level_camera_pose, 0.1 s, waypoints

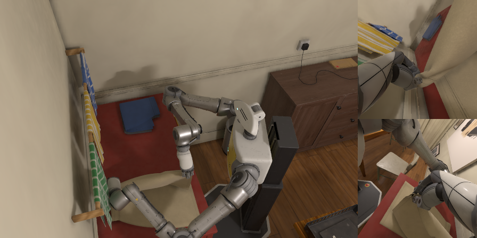R 53 1285 801, -1 100 10, 19 10 -98, 0, tips 18 48 132, 26 63 136, 7 62 135, -11 56 132. L -359 1405 768, -41 89 20, 15 28 -95, 0, tips 18 -48 132, 23 -65 137, 6 -61 135, -11 -55 131. Base. Camera 2328, 0 74 68, 100 0 0
R513821450499600510519510402000t500500500i500500500m500500500r500500500 L410851442459589520515528405000t500500500i500500500m500500500r500500500 B500500500

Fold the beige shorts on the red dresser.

R515825441499600507520507402000t503530483i495477490m499488494r500499500 L411853438459588523512530405000t504468482i498526488m500511494
